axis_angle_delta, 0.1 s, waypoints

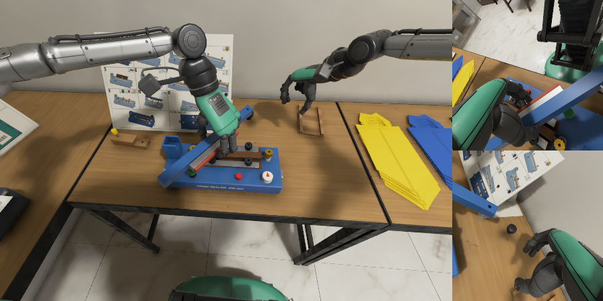R 616 -154 133, 0 1 -100, 77 64 0, 47, tips 15 16 125, 23 78 125, 7 78 125, -10 40 66, -22 39 59. L 445 67 137, 10 21 -97, 56 80 23, 38, tips 15 -20 124, 23 -73 125, 6 -73 125, -10 -43 56, -22 -42 51. Base. Head 4 43. Camera 152 7 494, 61 6 -79, 8 -100 -1

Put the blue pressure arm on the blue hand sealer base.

right position: 0.0 0.0 0.0; gripper: 4.7; thumb: 0.0 0.0 0.0; index: 0.0 0.0 0.0; middle: 0.0 0.0 0.0; ring: 0.0 0.0 0.1; little: 0.0 0.0 0.0
left position: -2.1 -3.1 2.2; rotation: 0.61 -0.37 0.70 21.3; gripper: 2.3; thumb: 0.2 -3.0 -0.9; index: -0.2 1.6 -0.4; middle: -0.1 1.5 -0.5; ring: 0.0 0.0 0.0; little: 0.0 0.0 0.0
head: 0.0 -0.3
